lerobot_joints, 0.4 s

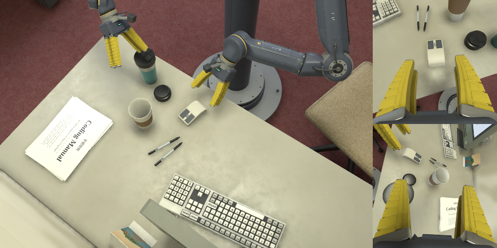R joints 28 61 -35 127 -129 64 -51, 525 -244 253, 46 57 -68, 88 -25 40, 110. L joints 38 31 -80 123 31 -88 -93, 486 20 84, 62 -32 -72, -45 -89 2, 86. Camera 1185 343 1518, -36 -22 -91, -38 92 -7
{"right_j1.pos": 28.3, "right_j2.pos": 61.4, "right_j3.pos": -35.2, "right_j4.pos": 126.8, "right_j5.pos": -128.5, "right_j6.pos": 63.6, "right_j7.pos": -51.1, "right_grip.pos": 100, "left_j1.pos": 37.8, "left_j2.pos": 30.8, "left_j3.pos": -79.8, "left_j4.pos": 123.4, "left_j5.pos": 31.0, "left_j6.pos": -87.8, "left_j7.pos": -92.7, "left_grip.pos": 78}

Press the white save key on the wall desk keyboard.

{"right_j1.pos": 28.2, "right_j2.pos": 61.5, "right_j3.pos": -35.2, "right_j4.pos": 126.7, "right_j5.pos": -128.4, "right_j6.pos": 63.5, "right_j7.pos": -51.2, "right_grip.pos": 100, "left_j1.pos": 37.7, "left_j2.pos": 29.2, "left_j3.pos": -79.5, "left_j4.pos": 122.5, "left_j5.pos": 32.8, "left_j6.pos": -91.1, "left_j7.pos": -91.6, "left_grip.pos": 78}
